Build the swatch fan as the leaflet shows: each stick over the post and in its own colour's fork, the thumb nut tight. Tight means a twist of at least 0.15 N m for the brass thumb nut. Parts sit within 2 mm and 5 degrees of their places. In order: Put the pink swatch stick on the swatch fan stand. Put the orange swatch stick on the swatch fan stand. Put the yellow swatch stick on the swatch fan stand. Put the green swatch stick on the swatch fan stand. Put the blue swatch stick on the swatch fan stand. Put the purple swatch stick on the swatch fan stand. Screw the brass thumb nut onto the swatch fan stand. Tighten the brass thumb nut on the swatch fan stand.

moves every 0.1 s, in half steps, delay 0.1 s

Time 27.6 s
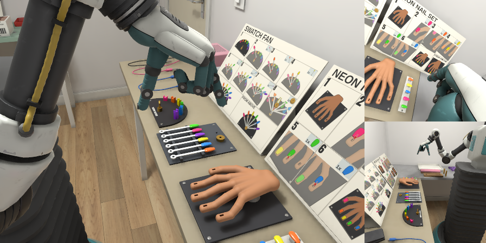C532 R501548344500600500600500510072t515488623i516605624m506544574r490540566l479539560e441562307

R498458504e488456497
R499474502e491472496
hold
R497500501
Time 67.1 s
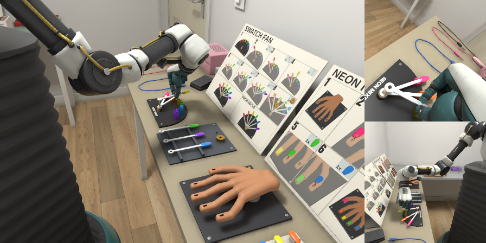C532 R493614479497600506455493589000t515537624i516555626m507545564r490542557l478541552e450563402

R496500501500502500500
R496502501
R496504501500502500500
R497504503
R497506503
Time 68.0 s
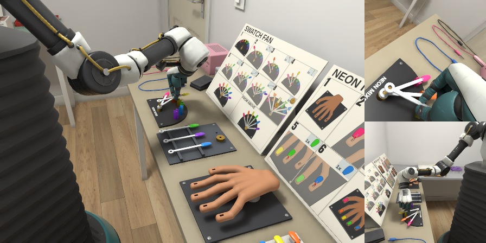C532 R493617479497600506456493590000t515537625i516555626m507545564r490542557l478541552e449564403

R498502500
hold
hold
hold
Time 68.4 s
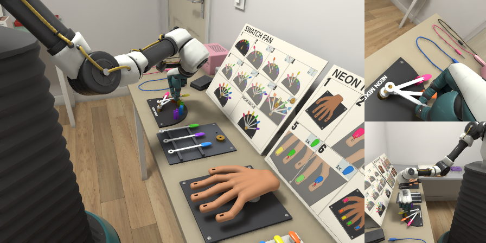C532 R493618479497600506456493590000t515537625i516555626m507545564r490542557l478541552e449564403

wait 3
R498496499
hold
hold
R496504499
R496510501
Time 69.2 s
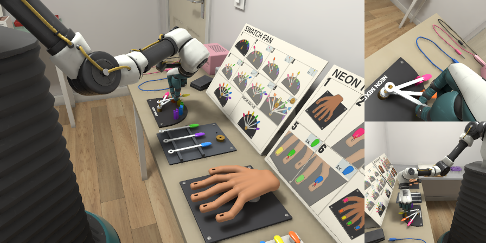C532 R493618479497600506456493590000t515537625i516555626m507545564r490542557l478541552e449564403

R496514501
R498512500
R500508500
hold
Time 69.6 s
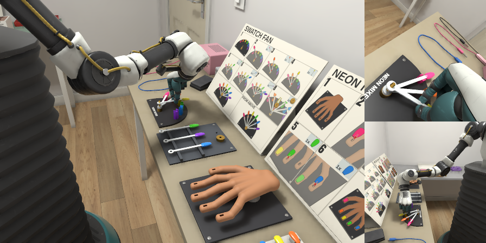C532 R493621479497600506456493590000t515537625i516555626m507545564r490542557l478541552e448564404

hold
R498498500
hold
hold
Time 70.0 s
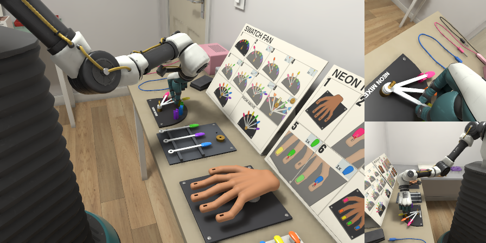C532 R493621479497600506456493590000t515537625i516555626m507545564r490542557l478541552e449564405

hold
R496498499
R496500499
R495500497
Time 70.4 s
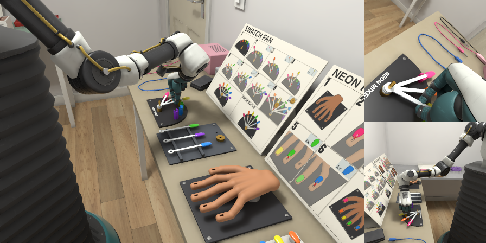C532 R493621479497600506456493590000t515537625i516555626m507545564r490542557l478541552e449564405

R495500497
R493498498
R493498498t501506498i501494498
Rt500502499i500498499
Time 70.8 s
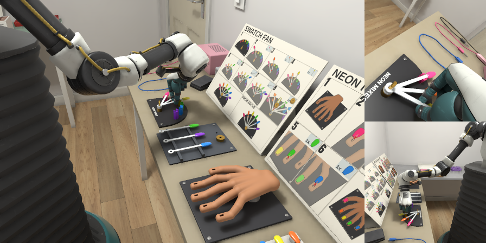C532 R493621479497600506456493590000t515537625i516555626m507545564r490542557l478541552e448564404

R498498499t501499500i500501500
R500496500t501497500i500503500
R500492502t501495500i499505500
R500486502t500495500i499506499m500501503r500498503l500499502
R500480500t500498500i499504499m500501504r501497504l501498505
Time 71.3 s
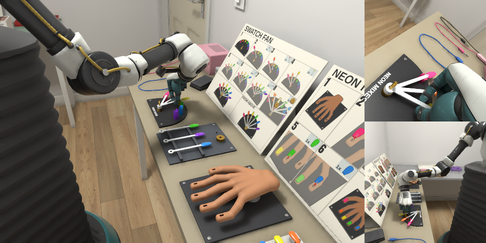C532 R493621479497600506456493590002t515534624i516557626m507545564r490542557l478541552e448564404

R498474499t500501500i500501500m500500505r500499506
R497466497m500497505l500500503
R502458481500502500500m499498505r500501503l500500502
R506456457500506500500r500500502l500500502
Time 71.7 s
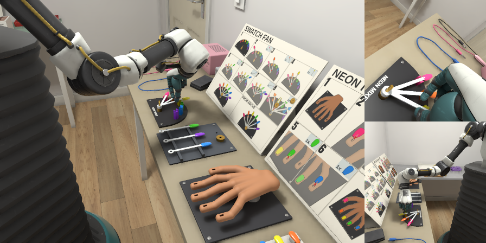C532 R493617479497600506456493590005t515533624i515561626m507544569r490540563l479540557e449564403

R510468423500510500500m500500502r500500502
R514482398500514500500m500501502
R516492381500516500500r500500501
R514498381500518500500
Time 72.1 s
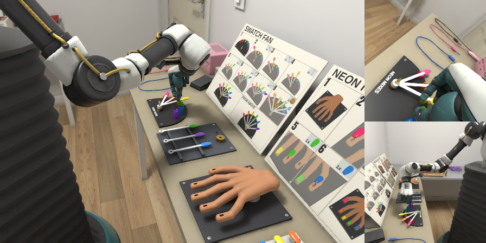C532 R495611466498600506462494592003t515533624i516560626m506543573r490540565l478540559e452561385

R514506389500516500500l501499500
R511516403500514500500
R507526436500510500500
R502532467
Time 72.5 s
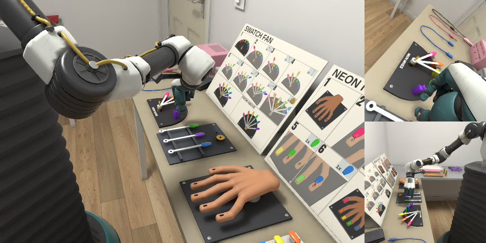C532 R498613444498600506472494596004t515533624i516560626m506544574r490540566l479539559e457548360

R500524492
hold
hold
hold
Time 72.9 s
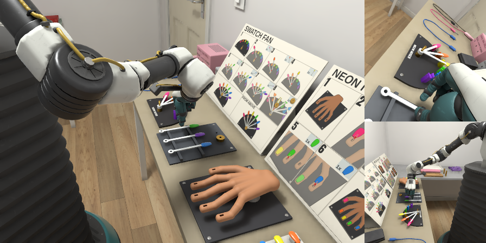C532 R499618439499600506475493596004t515533624i516560626m506544574r490540566l479539559e457548357

hold
hold
R500498502
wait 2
R499496502
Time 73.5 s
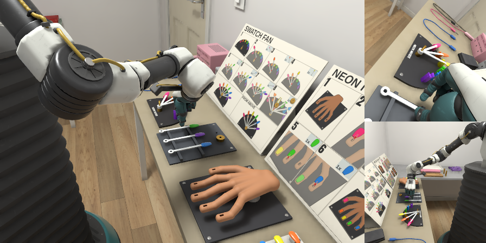C532 R499618439499600506474493596004t515533624i516560626m506544574r490540566l479539559e456548358

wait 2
R499510502500502500500
R497520503500504500500
R497526503
R497522503
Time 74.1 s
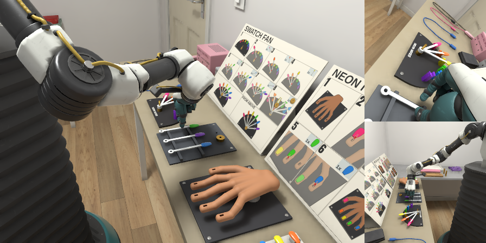C532 R499620440498600506476493597004t515533624i516560626m506544574r490540566l479539559e455550359

R498518500
R498512500
hold
hold
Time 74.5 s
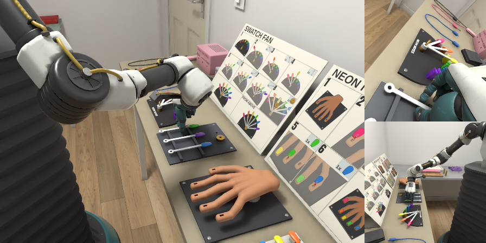C532 R499624440498600506476493597004t515533624i516560626m506544574r490540566l479539559e454552361

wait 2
Rt500505500i501494500
hold
Rt500505500i501493500
Rt500501500
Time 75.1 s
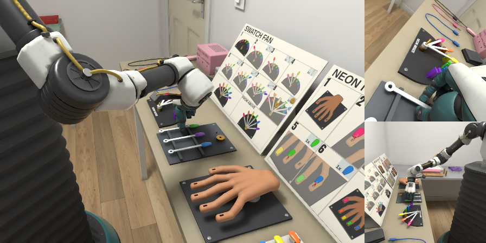C532 R499624440499600506476493597000t515536625i516557626m506544574r490540566l479539559e454553361

Rt501505498i501493497m500500499r500500499
Rt501508497i501491496m500500497r500500497l500500498
Ri501493497
Rt501510497i501492497m500500497r500500497l501500497
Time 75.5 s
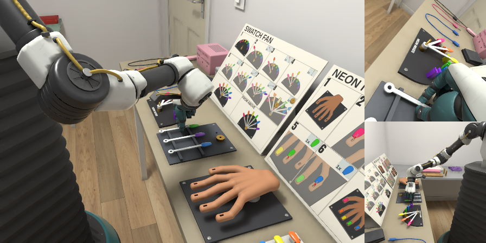C532 R499624440499600506476493597000t515536624i516554626m506544573r490540565l479539559e454553361

Rm500500497r500500497
Rm500500497l501501497
Rm500500497r500500497
hold
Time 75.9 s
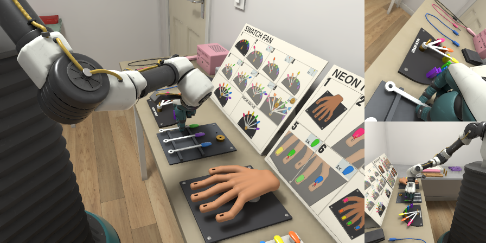C532 R499624440499600506476493597000t515537624i516555626m506544569r490540561l479539555e454553361

R499490502m500500497r500501498l500501498
R499478502
R498460507
R496442517500502500500m500500498r499501499l500501499
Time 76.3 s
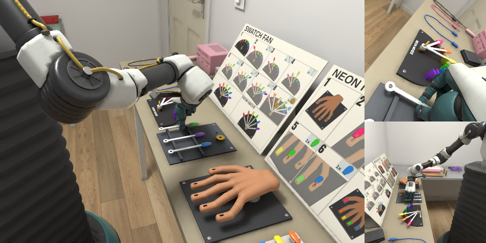C532 R499622440499600506476493597000t515537624i516555626m506544566r490541559l479541553e454552360

R492440543500508500500
R491452572500512500500
R486470594500516500500
R486484602500518500500
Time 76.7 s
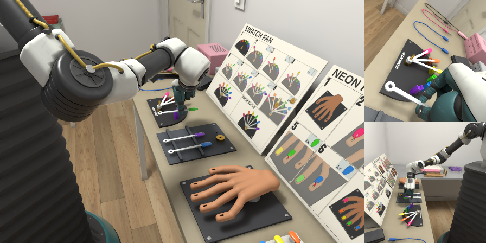C532 R498612449499600507482493598000t515537624i516555626m506544564r490541558l478541552e455551361

R485494600500518500500
R487502592500516500500
R490508570500512500500
R494516545
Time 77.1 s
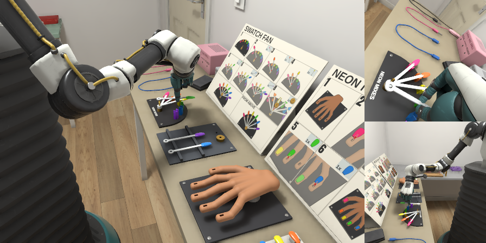C532 R495611468499600507493493600000t515537624i516555626m506544564r490541558l478541552e447564380

R496516519500504498500
R498510507
hold
hold
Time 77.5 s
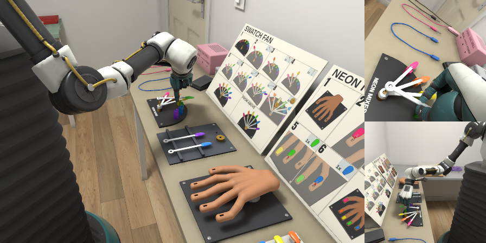C532 R495615473500600506496494600000t515537624i516555626m506544564r490541558l478541552e444567388

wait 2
R500496498500498500500
R499498496
R500500498500498500500
R498502500
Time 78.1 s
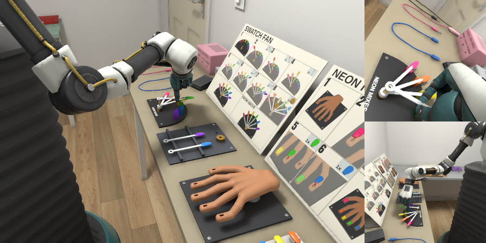C532 R495614472500600507495493600000t515537624i516555626m506544564r490541558l478541552e444567388

R499502502
R497504503
R497504505
R497504505
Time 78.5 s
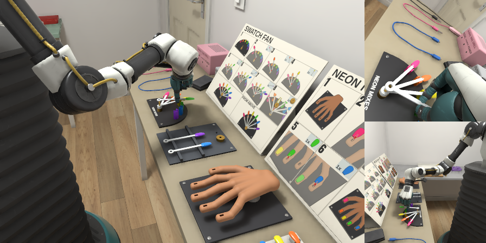C532 R495616472500600507494493600000t515537624i516555626m506544564r490541558l478541552e444567388

R498504500
R497504497
R497502497
R498500500
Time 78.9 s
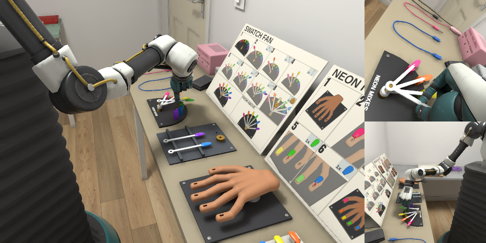C532 R495617473500600507494493600000t515537624i516555626m506544564r490541558l478541552e444567389

R499500502
hold
hold
hold
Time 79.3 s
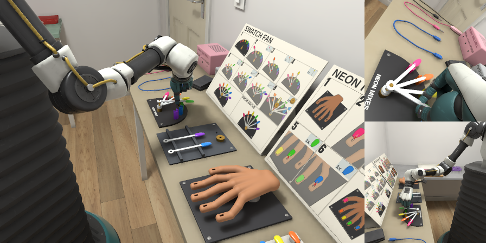C532 R495618473500600506494493600000t515537624i516555626m506544564r490541558l478541552e444567389

R499500502500498500500
R499506502500496500500
R499510502
R498508500
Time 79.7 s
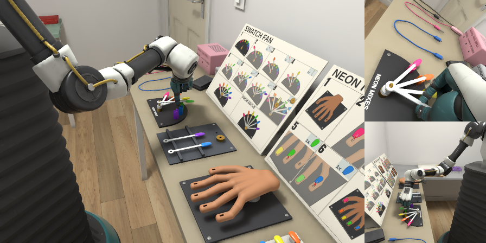C532 R495618473499600507493493600000t515537624i516555626m506544564r490541558l478541552e444567390

R500504500
R500502500
hold
hold
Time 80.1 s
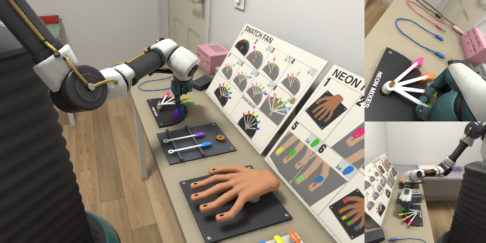C532 R495620473499600507493493600000t515537624i516555626m506544564r490541558l478541552e444567390

hold
R498498500
R498500499
R496500499
R494500499
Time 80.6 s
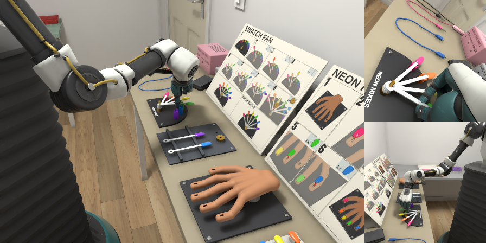C532 R495621473499600507493493600000t515537624i516555626m506544564r490541558l478541552e443567391

R494498499
R494498499t500507498i501493498r500501499
Rt500502500i500498500r500501500
R498496500t501499500i500501500r500500501
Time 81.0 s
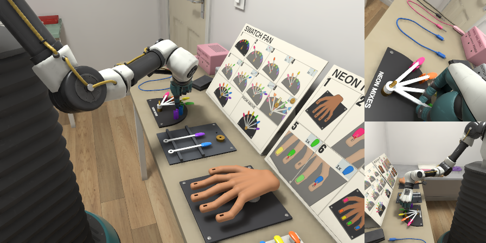C532 R495621473499600507493493600000t514538624i516555626m506544564r490542558l478541552e443568390

R500494500t501497500i500503500r500499500
R502492501t501496500i500504499
R500488502
R500482500t500499500i499503500m500500502r500500502l500499502
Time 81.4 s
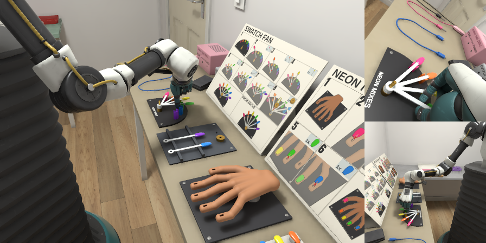C532 R495620473499600506493493600002t515534624i516558626m506544564r490541558l479541552e443567390

R498474500r500499504
R499466496m500499507l500498505
R502462483500498500500
R507462461499496502500m500500504r500500502l501499504
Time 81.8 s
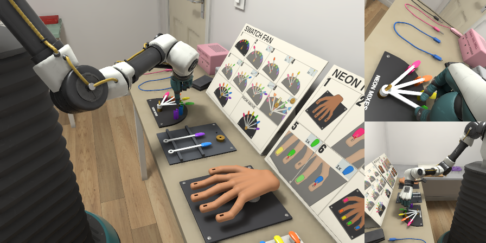C532 R495615472499600507493493600003t515534624i515561626m506543569r490540561l478540556e444567389

R514472431499494504500m500500502r500500502
R519484407499492504500m500500502r500500502
R521494392499490504500r500500502l500500501
R522494390499490506500m500500502r500500502l500500501
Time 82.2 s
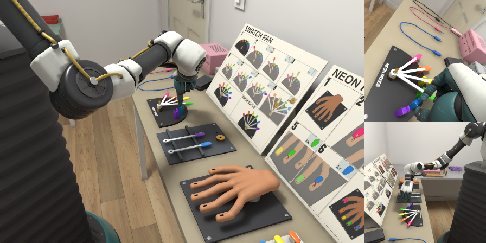C532 R498611458497600506488494599003t515534624i515561626m506543572r490540564l479539559e451560375

R522496390499490506500r500500502
R522496390499490506500
R523498391499490506500
R523500391499490506500
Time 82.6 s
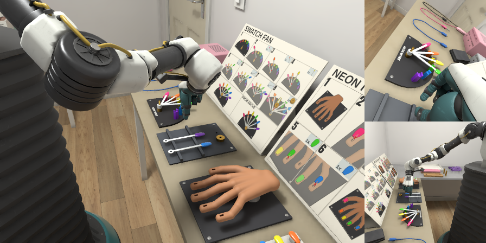C532 R503611436493600505482494598003t515534624i515561626m506543574r490540566l479539559e461542356

R521508402499492504500
R518518413499494504500
R509528444499496504500
R502530473
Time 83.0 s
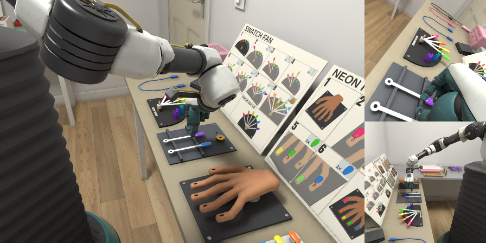C532 R507614417490599504477493597003t515534624i515561626m506543574r490540566l479539559e466527349

R497520495
R498506499498498500500
R499498502
hold
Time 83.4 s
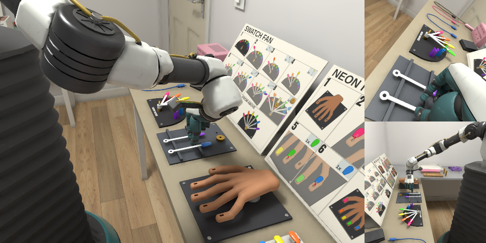C532 R507618415489599504476493597003t515534624i515561626m506543574r490540566l479539559e465532350

hold
R500508500500498500500
R500518500500496500500
R498524500
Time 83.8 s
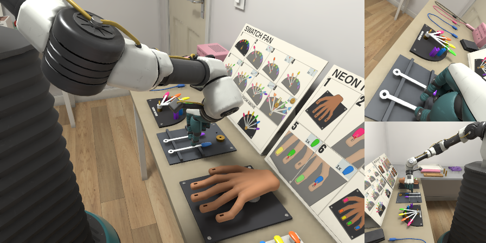C532 R507619415488599504475493597003t515534624i515561626m506543574r490540566l479539559e464533351

R496522501
R496516501
R496510501
R499504502
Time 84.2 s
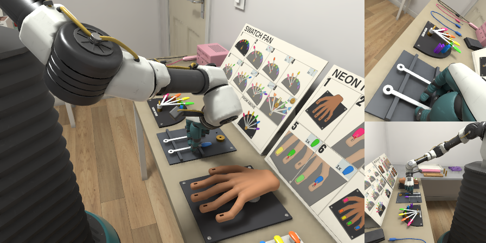C532 R507623415488599504474493596003t515534624i515561626m506543574r490540566l479539559e462539354

hold
hold
hold
R500494500
Rt500505500i501494500
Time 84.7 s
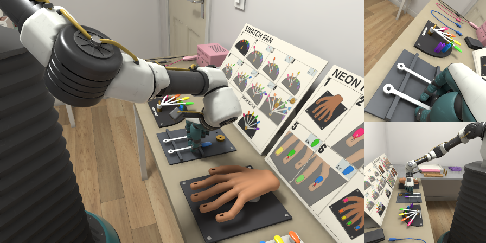C532 R507624415488599504474493596003t515534624i515561626m506543574r490540566l479539559e462540355

hold
Rt500505500i501493500
Rt500501500
Rt500504498i501493497r500500499l500500499
